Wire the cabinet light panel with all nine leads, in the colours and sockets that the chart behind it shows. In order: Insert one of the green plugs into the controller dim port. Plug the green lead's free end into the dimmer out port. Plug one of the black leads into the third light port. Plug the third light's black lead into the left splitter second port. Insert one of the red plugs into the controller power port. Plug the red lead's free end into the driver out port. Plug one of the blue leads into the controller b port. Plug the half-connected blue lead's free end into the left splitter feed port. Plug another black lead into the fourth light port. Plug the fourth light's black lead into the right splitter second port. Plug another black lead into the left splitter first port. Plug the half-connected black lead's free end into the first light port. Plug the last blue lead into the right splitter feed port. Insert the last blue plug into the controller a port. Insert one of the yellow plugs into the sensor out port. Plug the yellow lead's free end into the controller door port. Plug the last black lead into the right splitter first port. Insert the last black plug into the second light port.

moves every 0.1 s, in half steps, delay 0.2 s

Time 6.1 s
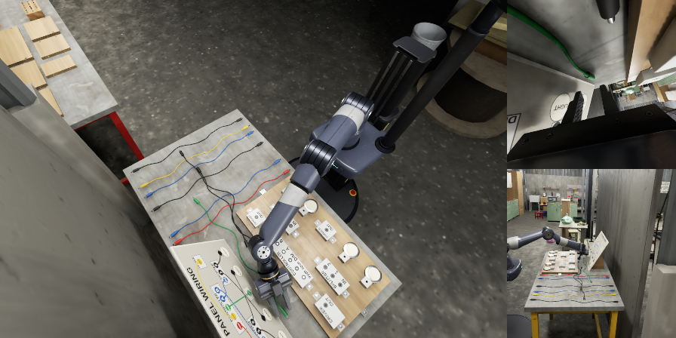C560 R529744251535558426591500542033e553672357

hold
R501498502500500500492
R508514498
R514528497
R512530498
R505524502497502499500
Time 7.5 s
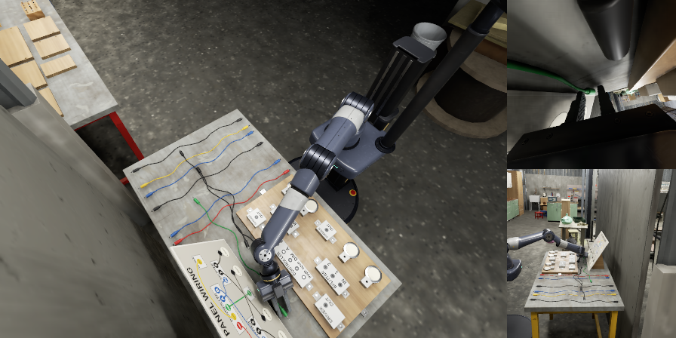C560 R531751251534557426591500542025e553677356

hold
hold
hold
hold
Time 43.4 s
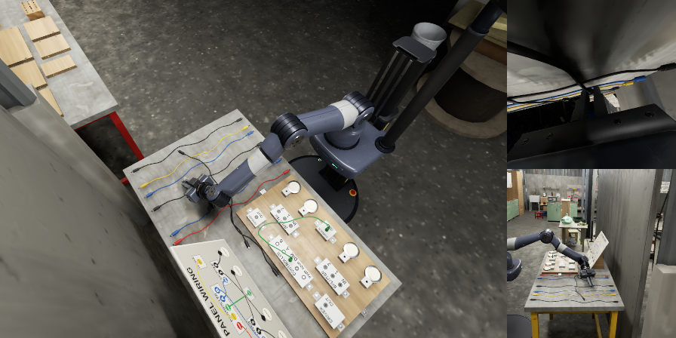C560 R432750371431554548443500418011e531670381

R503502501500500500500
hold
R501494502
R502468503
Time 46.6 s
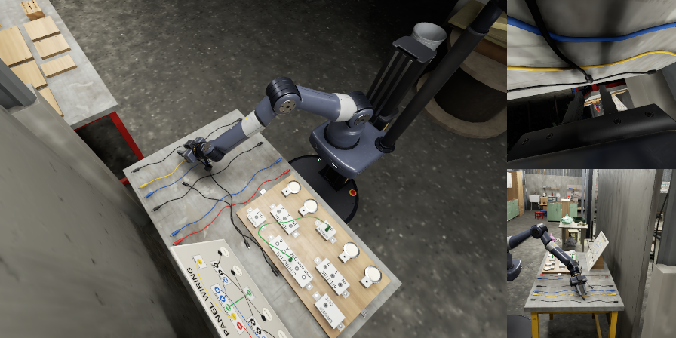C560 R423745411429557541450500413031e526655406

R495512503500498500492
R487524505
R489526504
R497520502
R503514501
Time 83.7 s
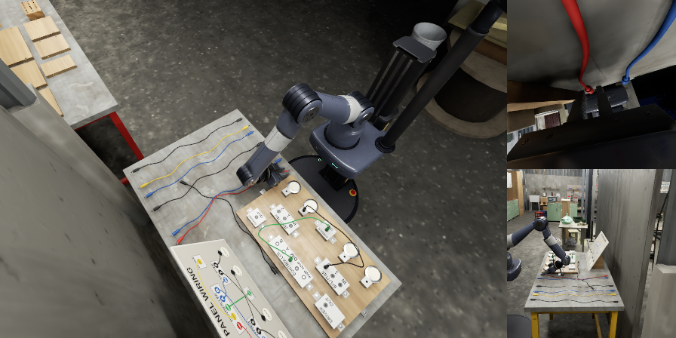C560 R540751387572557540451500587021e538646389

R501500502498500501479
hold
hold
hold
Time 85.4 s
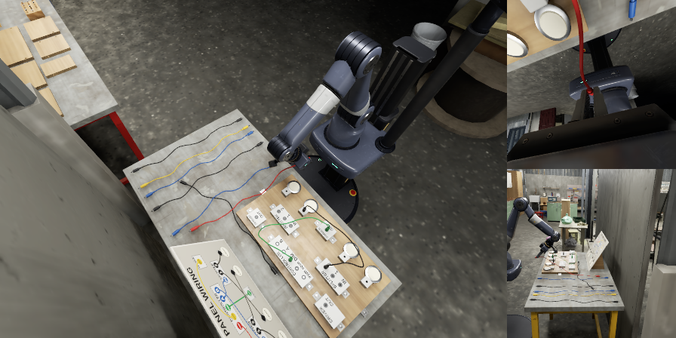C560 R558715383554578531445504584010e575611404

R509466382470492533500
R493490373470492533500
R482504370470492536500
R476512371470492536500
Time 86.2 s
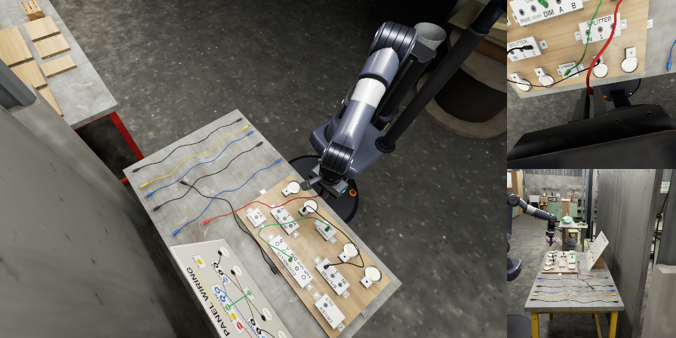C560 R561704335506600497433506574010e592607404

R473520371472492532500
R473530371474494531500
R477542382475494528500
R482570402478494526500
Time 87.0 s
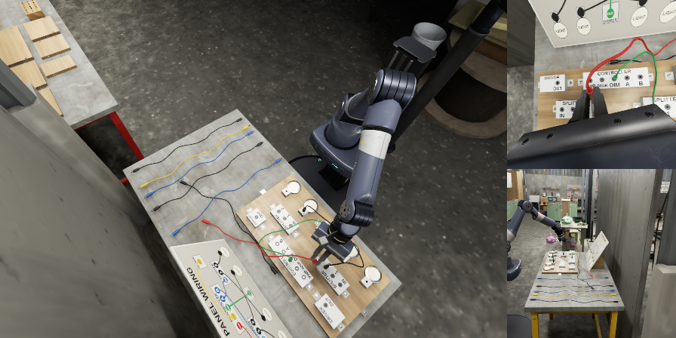C560 R553718287468587462425500566010e590621375

R483540487
R490522494
R495510498
hold
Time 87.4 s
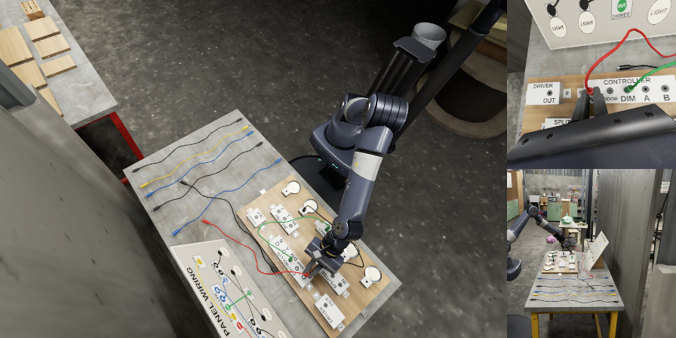C560 R549735278462582457424499565010e587631366

R498500501
hold
hold
hold
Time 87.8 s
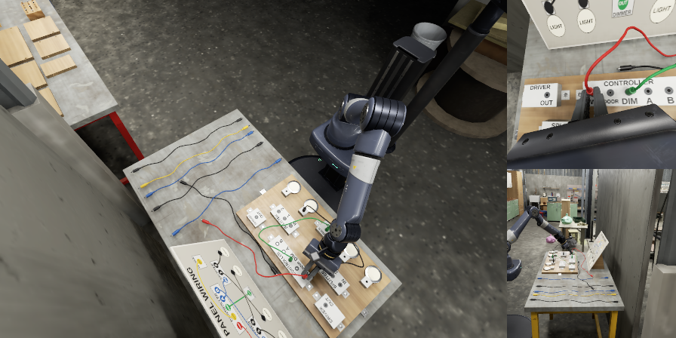C560 R548737278462582457424499565010e587632365

hold
hold
hold
hold
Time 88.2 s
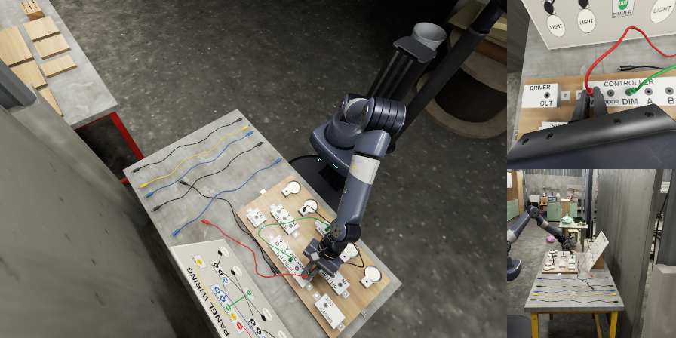C560 R548737278462582457424499565010e587632364

hold
hold
R502498503
hold
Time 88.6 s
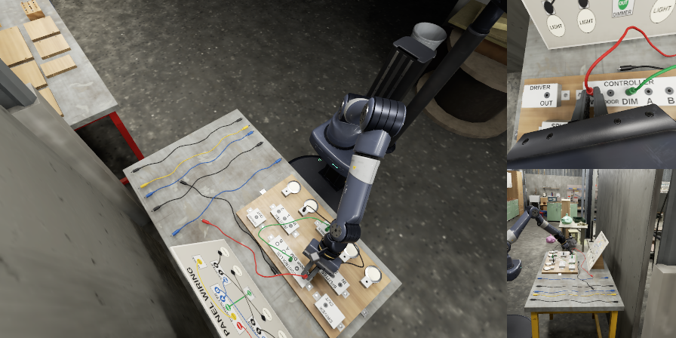C560 R548737278462582457424499565010e587632364

R502502503
R501504502
R501506502
R499508503
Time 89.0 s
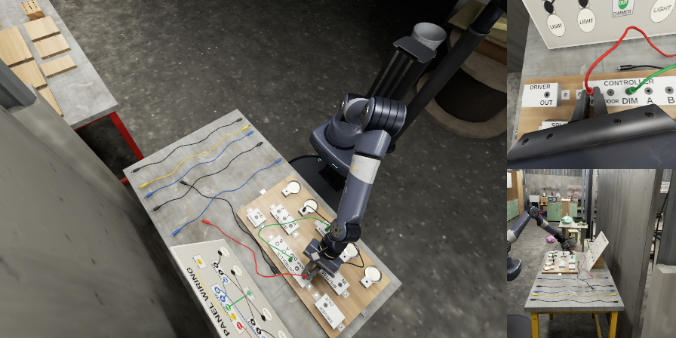C560 R549737278462582457424499564010e587632364

R499510503
R499512503
R498518501
R498524501
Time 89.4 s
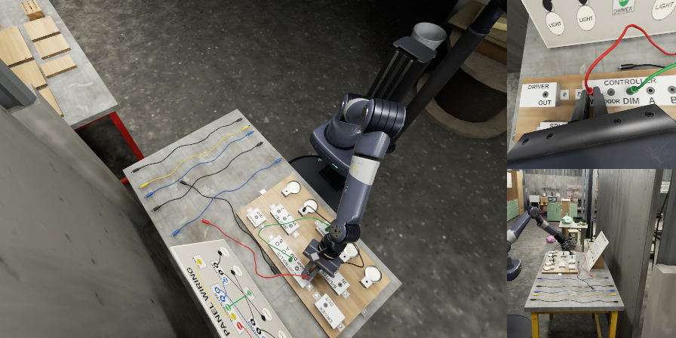C560 R549739278462582457424499565010e587633364

R497528499
R497526499
R497524499
R497522499
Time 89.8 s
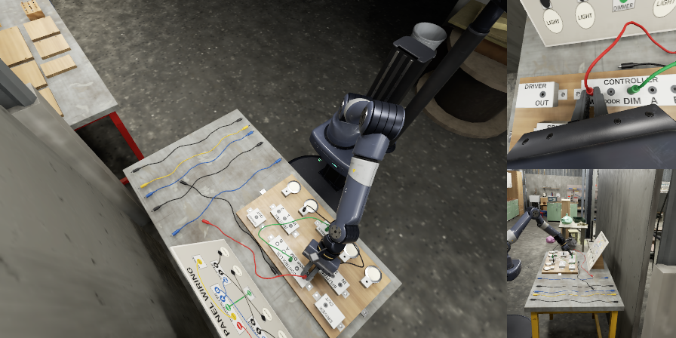C560 R549741278462581456424499565010e587634363

R500512500
R501500502
R502496503
hold
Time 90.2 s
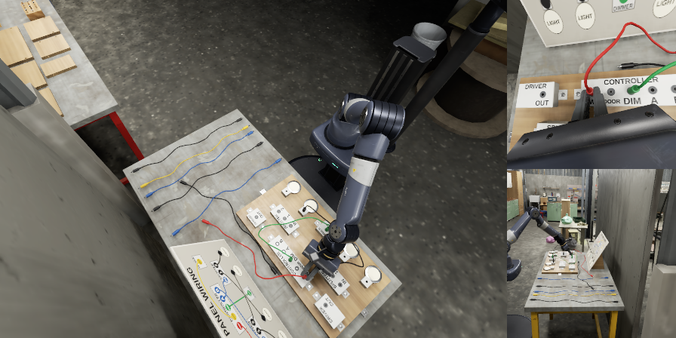C560 R549741278462581456424499565010e587634363

hold
R501496502499498498512
hold
hold
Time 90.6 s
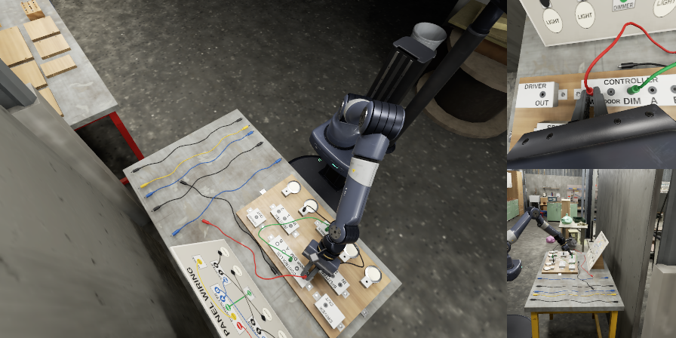C560 R549740278462582457424499565010e587634363

hold
hold
hold
R507478512
R512456521501500502500
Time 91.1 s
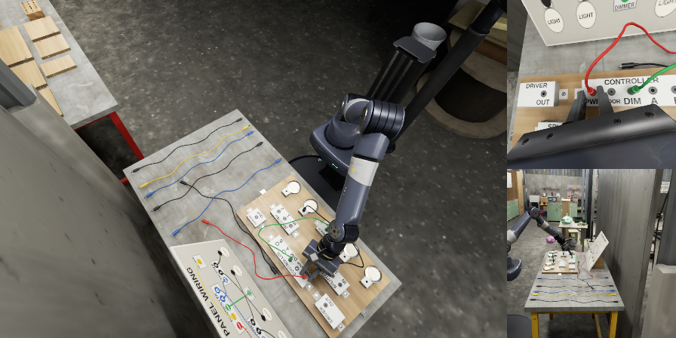C560 R549740278463582456423499564022e586633363

R510430526507494505500
R500410528517484506500
R477400532526476510500
R453402538534468515515
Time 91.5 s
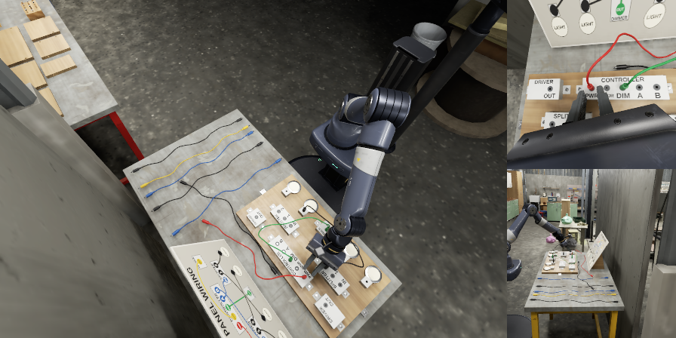C560 R550729282463583458421495561022e589627369

R429426549539462517500
R413456561542460518500
R406476565545458518500
R407486564545458518500
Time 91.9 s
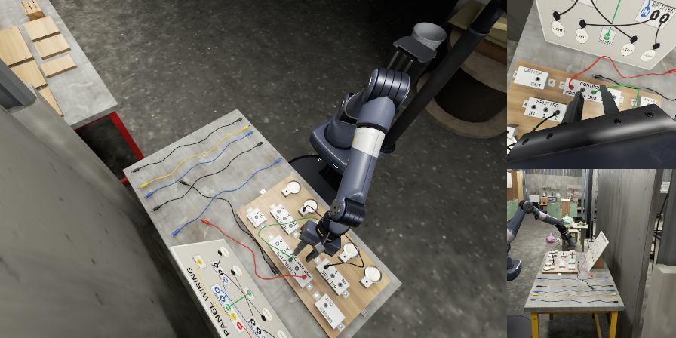C560 R541712289462587469412476540033e587620378

R413494561545458518500
R414498560545458518500
R416498559543458519500
R418498558543458519500
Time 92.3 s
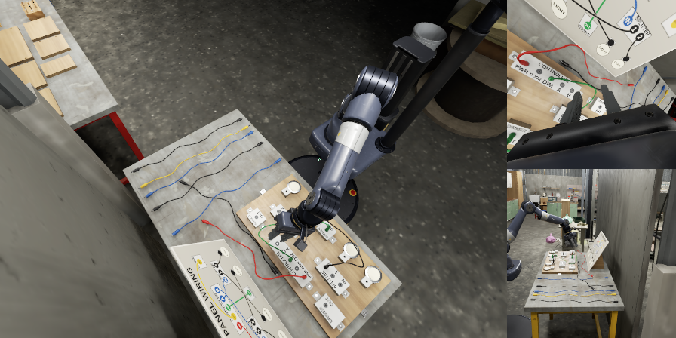C560 R519709304457589488410456494037e580621380

R418498558543458519500
R420500557543460519500
R418502558543458519500
R417504556543458519500
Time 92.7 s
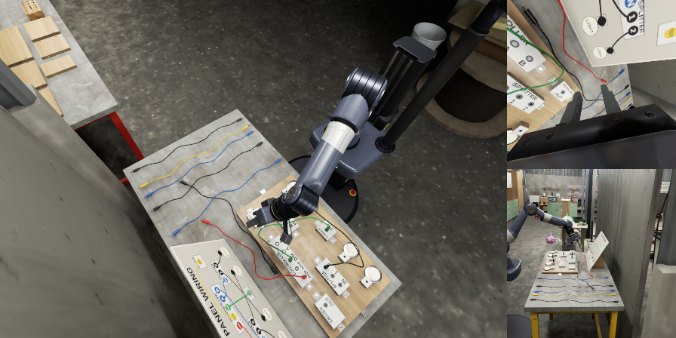C560 R503709314448585500423453458037e574623380

R413510554543458519500
R411520550543460519500
R410544540543460519500
R414566523542460518500
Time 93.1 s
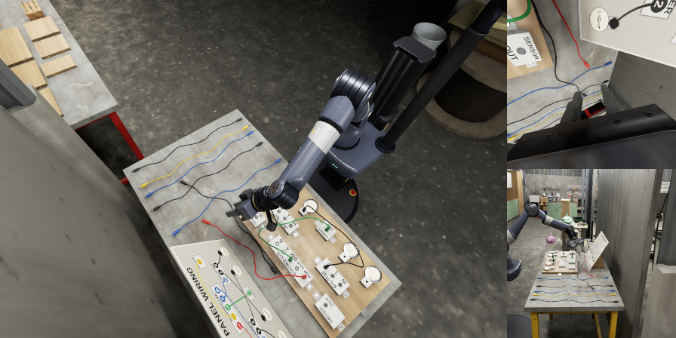C560 R484710326435576508448463423037e568625381

R431588500539462517500
R449600483534466515500
R464596481526474513500
R472582491517482509500
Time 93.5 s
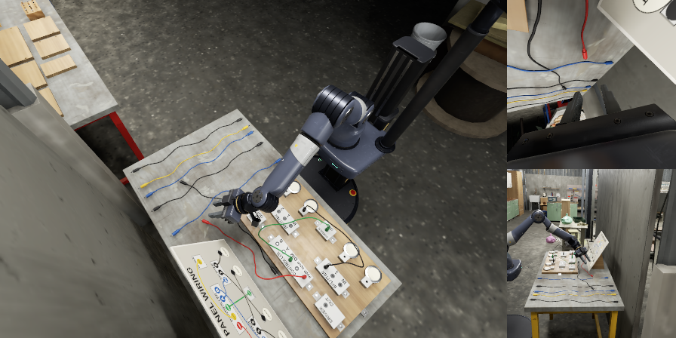C560 R465727331423563509481490402037e557636377

R478560498509490504500
R484538504504496502500
R491520505
R498506504
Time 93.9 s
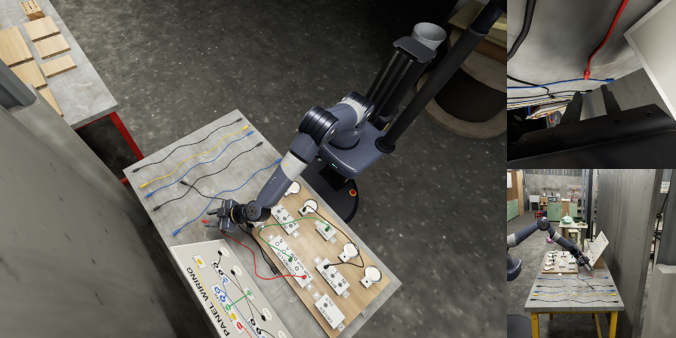C560 R459743329419558507493501400037e550650371

R501500502
hold
hold
R492510502497500499492
R483522503496498500500
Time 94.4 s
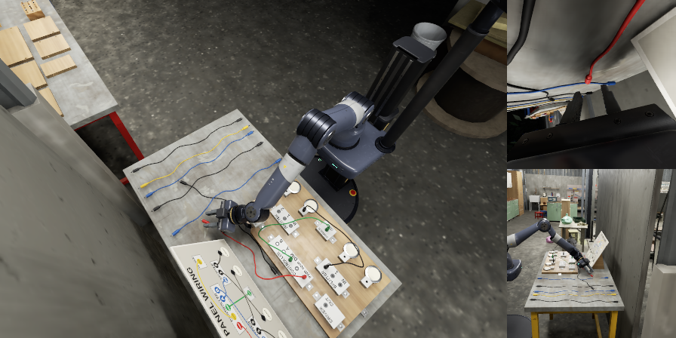C560 R458745329418557507493501400037e549653370

R488526502
R498520501
R501514502
R501510502
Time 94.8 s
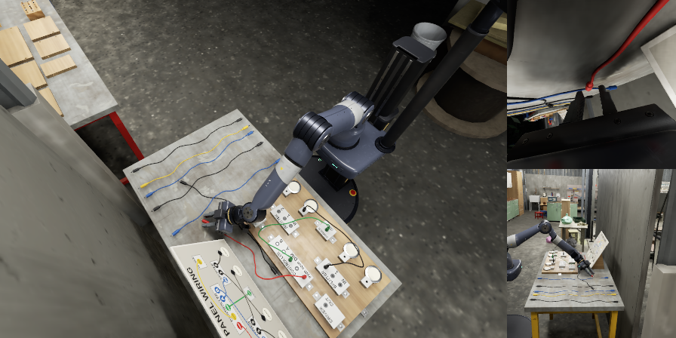C560 R456749329418558505493499400029e546656370

R501506502
hold
hold
R501502502500500500471
hold
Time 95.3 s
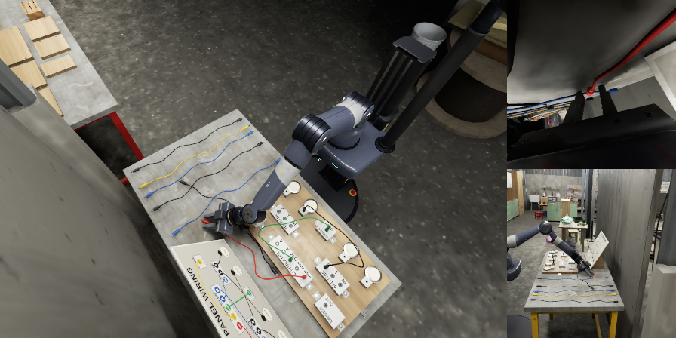C560 R456751329418557505493499400029e546658370

hold
hold
hold
hold
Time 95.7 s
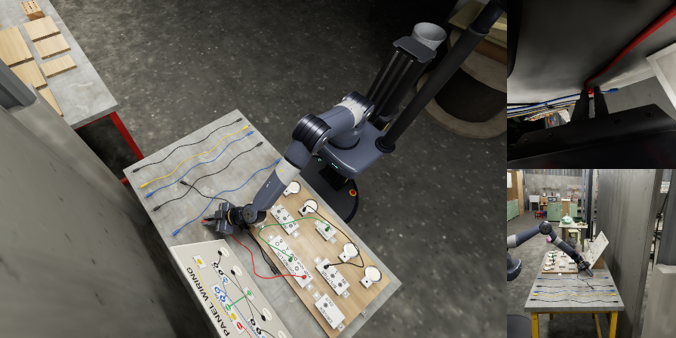C560 R456751329418557505493500400011e546658370

hold
hold
R503474501
R504446500496502500500
R512416498489510497500
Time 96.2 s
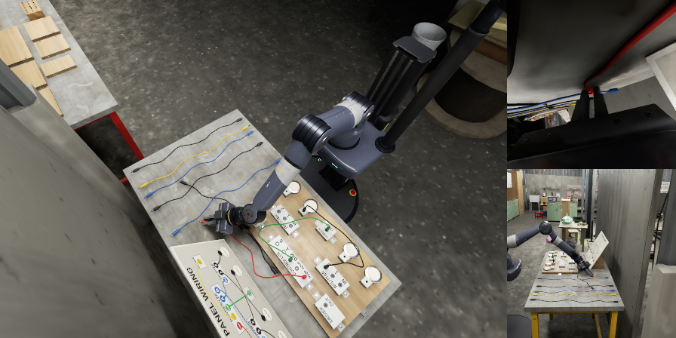C560 R456751329418557505493500400011e546658370

R521400493483518494500
R532388484474526491500
R542384476469532490500
R564398466465536490500
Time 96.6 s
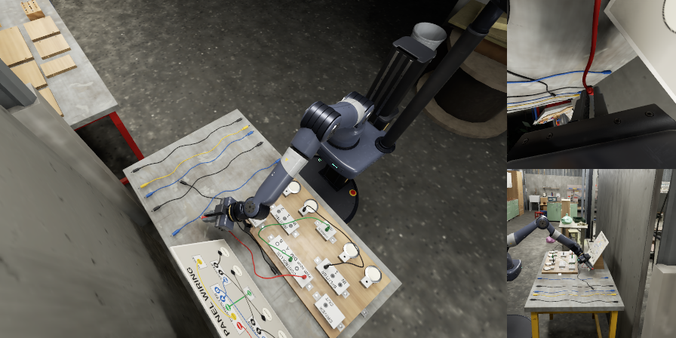C560 R459733327420560507484490402011e551647373

R582414454459538489500
R596442446458540487500
R603464442457544485500
R604482441455544486500
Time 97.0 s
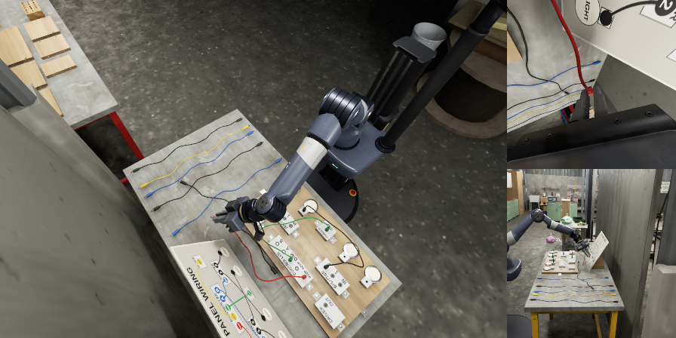C560 R474712318428569509457466416011e561635374

R607490437454546487500
R603498442455544486500
R601500443454544484500
R597498445455544486500
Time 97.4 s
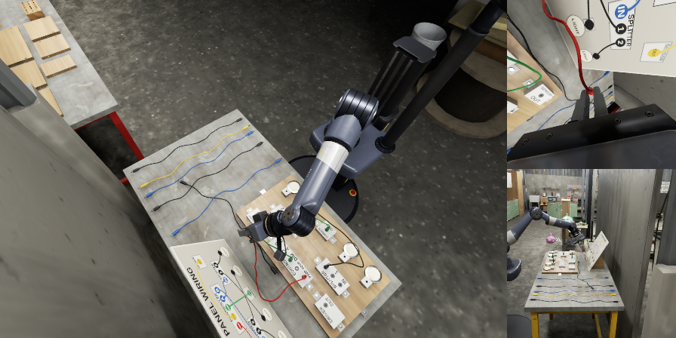C560 R497709305438578507429449451011e571632371

R599498444454546487500
R601498443453546485500
R603498442453544485500
R603498442454544487500
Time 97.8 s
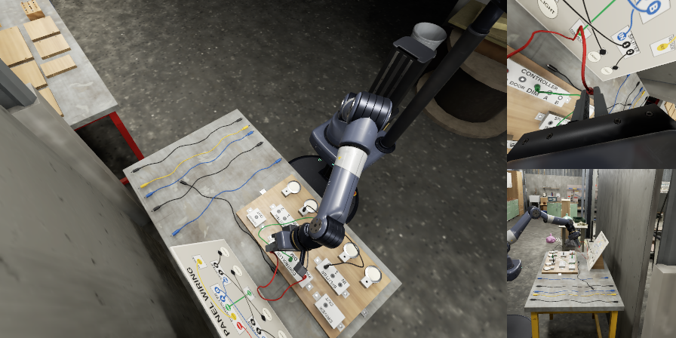C560 R519709292448585499415448495011e579631368

R606500440454544487500
R610502438453544485500
R610504435455544486500
R610512438458540487500
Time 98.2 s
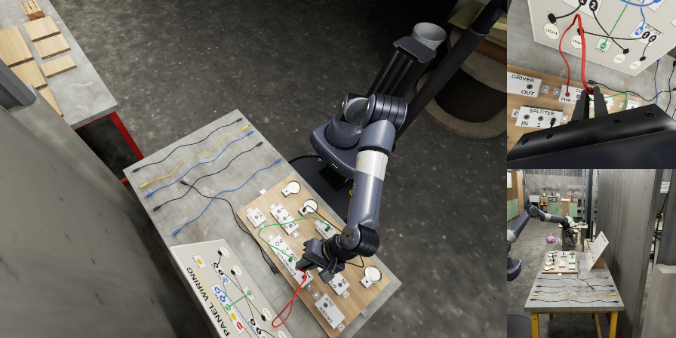C560 R542709278454587485416462540011e587630366

R603526439461536488500
R582558449464534488500
R551588460469530490500
R513594470477522492500
